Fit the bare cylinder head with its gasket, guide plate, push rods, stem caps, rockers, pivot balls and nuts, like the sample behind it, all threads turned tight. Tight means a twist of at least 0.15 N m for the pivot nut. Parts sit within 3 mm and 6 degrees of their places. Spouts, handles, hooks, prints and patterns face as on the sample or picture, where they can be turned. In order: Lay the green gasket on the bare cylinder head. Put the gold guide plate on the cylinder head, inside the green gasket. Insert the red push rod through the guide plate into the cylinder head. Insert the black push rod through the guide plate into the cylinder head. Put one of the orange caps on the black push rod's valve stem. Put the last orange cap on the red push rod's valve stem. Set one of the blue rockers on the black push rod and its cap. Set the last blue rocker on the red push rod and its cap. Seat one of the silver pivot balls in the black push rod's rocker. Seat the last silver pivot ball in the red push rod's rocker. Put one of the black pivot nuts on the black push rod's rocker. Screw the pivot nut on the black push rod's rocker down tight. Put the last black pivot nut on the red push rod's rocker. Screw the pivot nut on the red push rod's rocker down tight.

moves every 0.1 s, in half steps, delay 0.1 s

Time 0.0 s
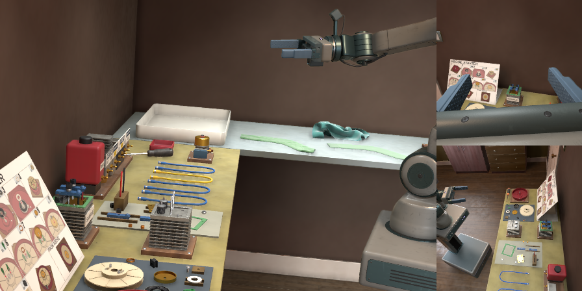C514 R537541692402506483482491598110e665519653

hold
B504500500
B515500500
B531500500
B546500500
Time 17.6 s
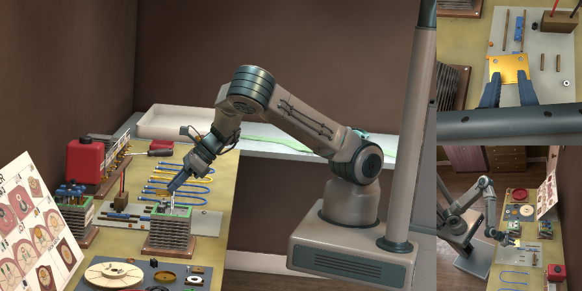C514 R473647713436577493490501599023e527558639

R524442414500510500500e607450421
R522442415500510500500e613456427
R524444414500508500500e620464432
R525450411501508502500e625476436
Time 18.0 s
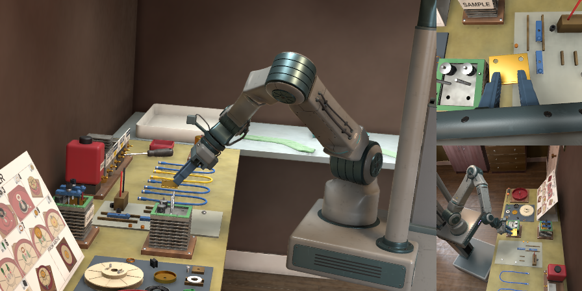C514 R478635696436577497496501600023e551549624

R526462410499510503500e622490438
R522490418498510501500
R518518434500508500500
R511530460500506500500
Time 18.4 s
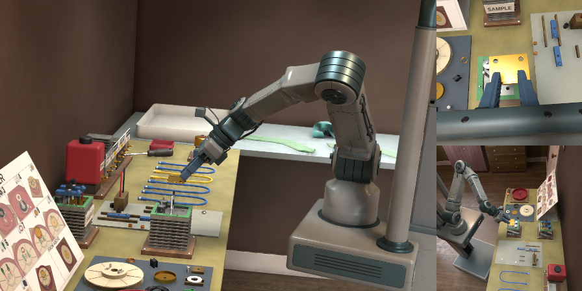C514 R483629680436576501502501600023e568548615

R506526480
R503516493
R500506500500500500500
hold
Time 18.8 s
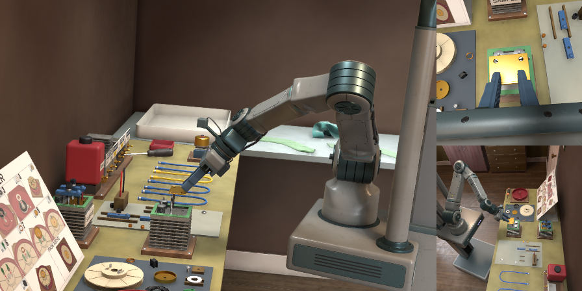C514 R484634674436577502505501600023e572552610

hold
R500504500
R500508500
R500510500
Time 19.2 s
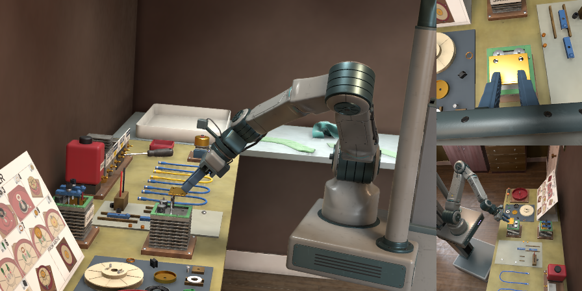C514 R484635674436577503505501600023e571553610

R500512500
R501520502
R500530500e480530487
R500540500
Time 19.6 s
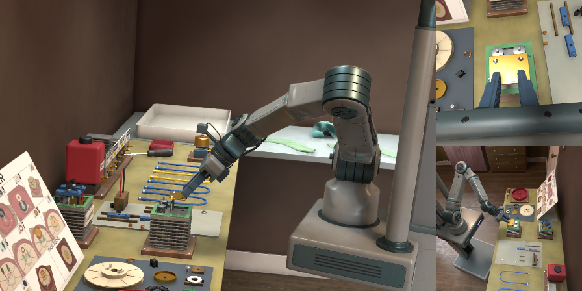C514 R484639674436576503505501600023e568556609

R500544500498500501500
R501538502
R501530502
R501520502
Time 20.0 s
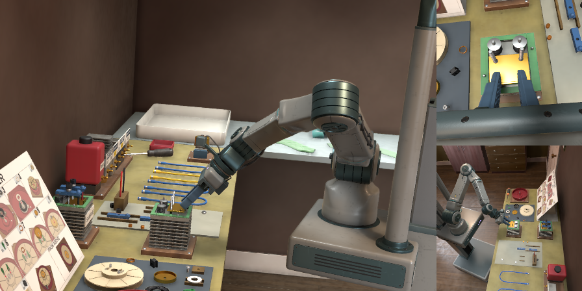C514 R484647674435576502505502600023e563563606

R500512500
hold
hold
R500500500500500500510
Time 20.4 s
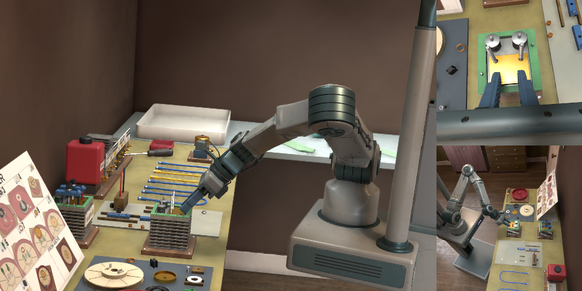C514 R484649674435576502505502600023e562564606

R500500500500500500509
R500498500
R500490500
R500476500
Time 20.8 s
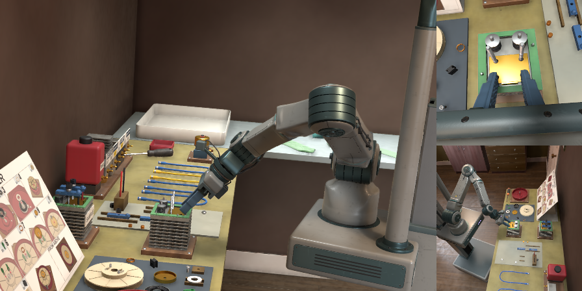C514 R484648674435576502505502600032e563563606

R500452500e529462512
R498432504e539448521
R482426521
R465436543501500502500
